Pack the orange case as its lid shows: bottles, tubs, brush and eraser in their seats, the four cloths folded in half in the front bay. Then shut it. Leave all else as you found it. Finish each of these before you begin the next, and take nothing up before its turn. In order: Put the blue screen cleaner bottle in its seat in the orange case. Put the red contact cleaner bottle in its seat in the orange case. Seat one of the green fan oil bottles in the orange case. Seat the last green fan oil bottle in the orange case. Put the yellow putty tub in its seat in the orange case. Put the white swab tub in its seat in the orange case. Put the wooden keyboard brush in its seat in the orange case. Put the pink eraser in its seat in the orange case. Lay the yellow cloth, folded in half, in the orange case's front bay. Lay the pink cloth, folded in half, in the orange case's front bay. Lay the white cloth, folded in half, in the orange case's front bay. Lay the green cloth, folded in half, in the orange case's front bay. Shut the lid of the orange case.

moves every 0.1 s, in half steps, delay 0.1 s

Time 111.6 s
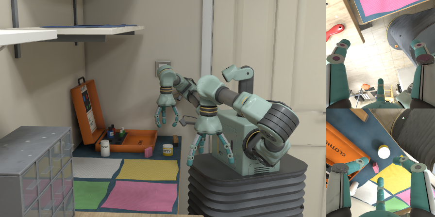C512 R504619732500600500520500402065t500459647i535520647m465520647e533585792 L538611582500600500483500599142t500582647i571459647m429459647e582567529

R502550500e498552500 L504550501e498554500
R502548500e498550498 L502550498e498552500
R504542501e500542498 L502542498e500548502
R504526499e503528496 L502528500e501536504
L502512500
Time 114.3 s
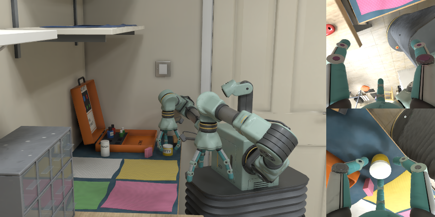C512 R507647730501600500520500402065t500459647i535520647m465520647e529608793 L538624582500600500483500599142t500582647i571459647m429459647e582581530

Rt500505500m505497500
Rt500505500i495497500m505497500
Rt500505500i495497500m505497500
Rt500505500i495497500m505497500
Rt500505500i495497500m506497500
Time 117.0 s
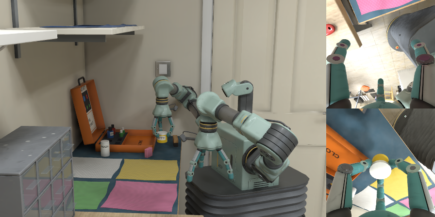C512 R498631732501600500520499402043t500470646i525514646m475514647e532594790 L538624582500600500483500599142t500582647i571459647m429459647e582581530

R427494524
R427494524
R425494523502498502500
R425494523
R425494523
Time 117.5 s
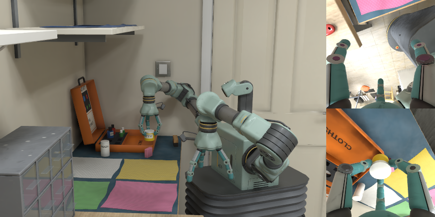C512 R483630737501600500520500402043t500470646i525514646m475514647e530590787 L538624582500600500483500599142t500582647i571459647m429459647e582581530

R427494524
R427494524
R427494524
R425494523e463486469
R425494523
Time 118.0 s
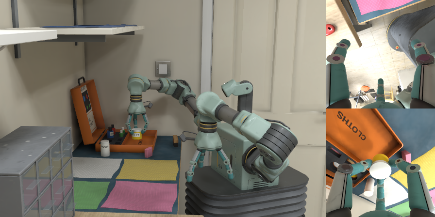C512 R467630742501600500521500402043t500470646i525514646m475514647e524584781 L538624582500600500483500599142t500582647i571459647m429459647e582581530

R425496523
R427494524
R427494524500498502500
R427494522
R425498519
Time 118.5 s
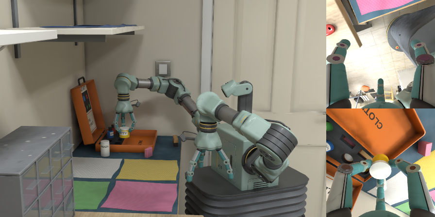C512 R449629748501600500521500402043t500470646i525514646m475514647e514581772 L538624582500600500483500599142t500582647i571459647m429459647e582581530

R425502513
R423504509
R422508504
R427512501
R441526500
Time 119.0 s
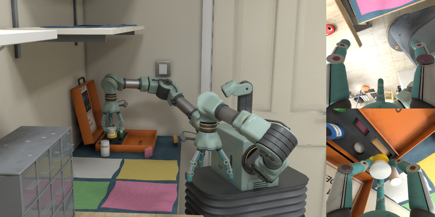C512 R435631750501600500521500402043t500470646i525514646m475514647e505580763 L538624582500600499483500599142t500582647i571459647m429459647e582581530

R458536499
R478538500i487492494
R492532501
hold
R502508498
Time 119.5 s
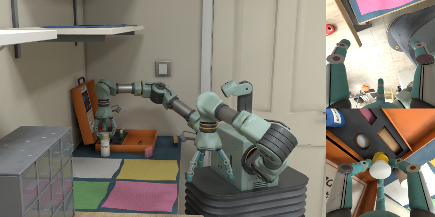C512 R427638750500600500521500402043t500470646i525514646m475514647e497584758 L538624582500600500483500599142t500582647i571459647m429459647e582581530

hold
L502498498
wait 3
R504498501
R504500501
R504504499
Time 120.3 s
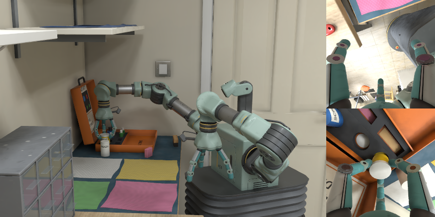C512 R427639750500600500521500402043t500470646i525514646m475514647e497585758 L538624582500600500483500599142t500582647i571459647m429459647e582581530

R504506499
R502508498
R502508500
R502508498
R504508499e491514505
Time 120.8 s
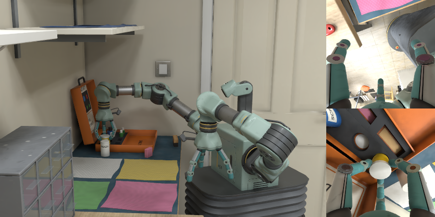C512 R427641750500600500521500402043t500470646i525514646m475514647e497585759 L538624582500600500483500599142t500582647i571459647m429459647e582581530

R504508499e493514505
R504510499
R502510498
R502510500
R502508500
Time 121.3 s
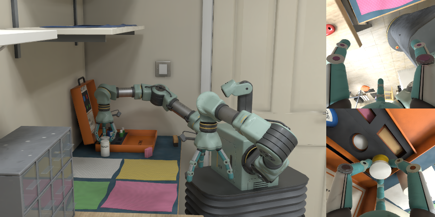C512 R427643750500600500521500402043t500470646i525514646m475514647e497588761 L538624582500600500483500599142t500582647i571459647m429459647e582581530

R504508501
R504508499
R502508498
R502508498
R502508498
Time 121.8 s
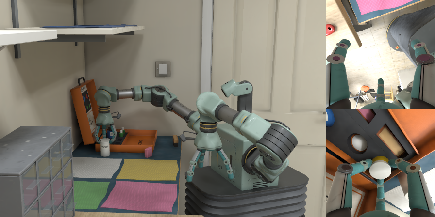C512 R427646750500600500521500402043t500470646i525514646m475514646e497589761 L538624582500600500483500599142t500582647i571459647m429459647e582581530

R502496498
R502496500
hold
hold
hold
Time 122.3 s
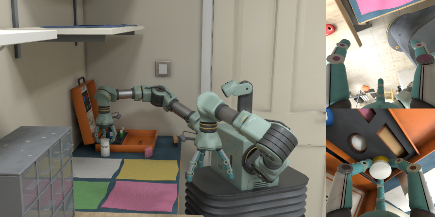C512 R427646750500600500521500402042t500470646i525514646m475514646e497589761 L538624582500600500483500599142t500582647i571459647m429459647e582581530

hold
Rt500510497i488494497m512493496
Rt500504499i495497499m505497499
Rt500499500i501500500m499500500
Rt500498500i501501500m499501500
Rt500497500i502501500m498501500
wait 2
Rm498501500
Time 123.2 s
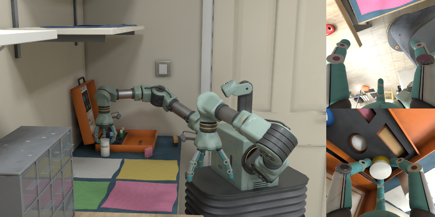C512 R427646750500600500521500402050t500466647i528516647m472516647e497589761 L538624582500600500483500599142t500582647i571459647m429459647e582581530

Ri501501500
hold
Ri501501500
Ri501501500
Rt500499500
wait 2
R504490499
R504480499
R504464499
R502452498
R502440498
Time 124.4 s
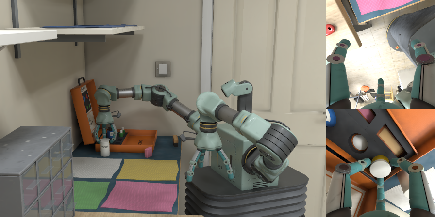C512 R427644750500600500521500402052t500465647i530517647m471517647e497588761 L538624582500600500483500599142t500582647i571459647m429459647e582581530

R505434497
R508434487500496500500
R512440476500492500500
R517452460500486500500
R521466449502480500500
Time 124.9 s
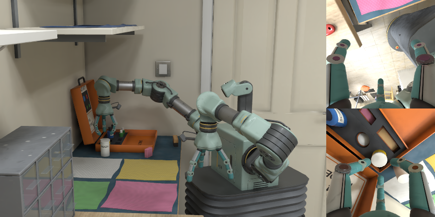C512 R428632748500600500523500403052t500465647i530517647m471517647e498581756 L538624582500600500483500599142t500582647i571459647m429459647e582581530

R523476441502476500500
R523484439500474500500
R519492436500472500500e498494489
R512500435500470500500
R503510438500470500500
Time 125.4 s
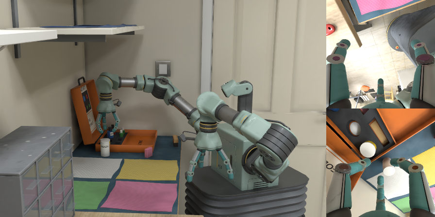C512 R432627736500600500540500409052t500465647i530517647m471517647e500577754 L538624582500600500483500599142t500582647i571459647m429459647e582581530

R498518445500472500500
R496518457498478500500
R495514469498484500500
R499506484498490500500
R501502492
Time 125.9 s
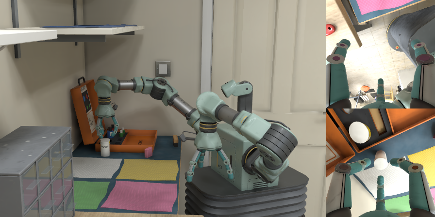C512 R431630726500600500555500416052t500465647i530517647m471517647e497578751 L538624582500600500483500599142t500582647i571459647m429459647e582581530

hold
hold
hold
R502502500
R502506500
R502516500
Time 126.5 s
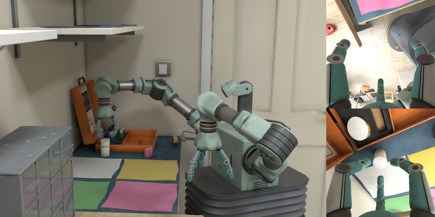C512 R431631725500600500556500417052t500465647i530517647m471517647e497578751 L538624582500600500483500599142t500582647i571459647m429459647e582581530

R502522500
R502528500
R502532500500500502500
R502532500
R502532500
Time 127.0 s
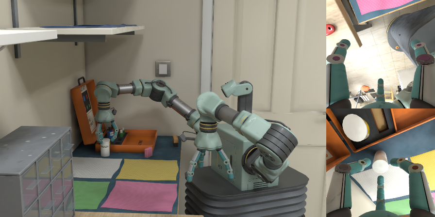C512 R431637725500600500556500417052t500465647i530517647m471517647e496580752 L538624582500600500483500599142t500582647i571459647m429459647e582581530

R502524500
R502518500
hold
hold
hold
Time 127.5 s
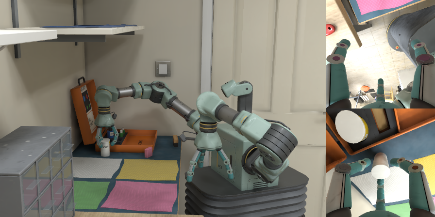C512 R431641726500600500556500417052t500465647i530517647m471517647e496583754 L538624582500600500483500599142t500582647i571459647m429459647e582581530

hold
Rt500505500i495497500m505497500
hold
Rt500505500m505497500
Rt500505500i495497500m505497500
Rt500505500i495497500m505497500
Rt500502500i495497500m502499500
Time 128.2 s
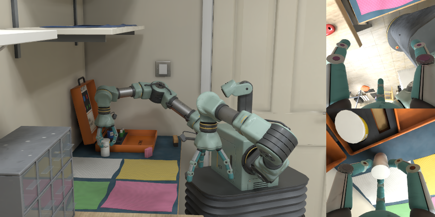C512 R431641726500600500556500417040t500472647i524514647m476514647e496583754 L538624582500600500483500599142t500582647i571459647m429459647e582581530

Rt500503499i495497498m506497498
Rt500508497i490494495m511494495
Rt500512495i486492492m515491492
Ri486492493
Rm514492494
Rt500510496
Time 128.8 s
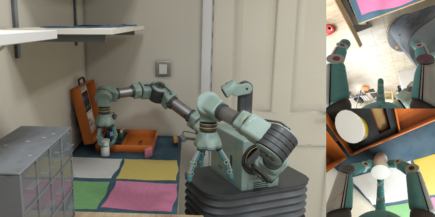C512 R431641726500600500556500417036t500473646i523513646m478512646e496583754 L538624582500600500483500599142t500582647i571459647m429459647e582581530

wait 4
R504488501
R504478501
R504458499
R504442499e501480482
R506428499e502474476
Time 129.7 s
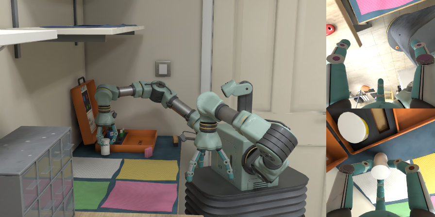C512 R431639726500600500556500417036t500473646i523513646m478512646e496581753 L538624582500600500483500599142t500582647i571459647m429459647e582581530

R507424505e504472476
R512432522502504500500
R519448542502508500500
R524466559500512500500
R526480572500514500500
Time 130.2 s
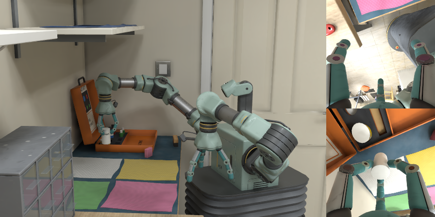C512 R432626728499600500555501417036t500473646i523513646m478512646e499576751 L538624582500600500483500599142t500582647i571459647m429459647e582581530

R525488578500514500500
R523492577500514500500
R517494578500512500500
R506496578500510500500
R494498578
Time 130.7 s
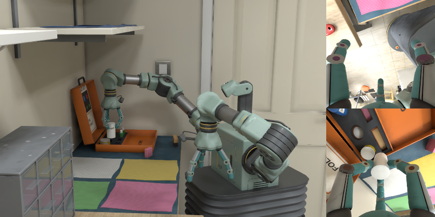C512 R436623744499600500547500412036t500473646i523513646m478512646e505576759 L538624582500600500483500599142t500582647i571459647m429459647e582581530

R482500576
R475502573
R469502572502500500500
R469508570
R472514564
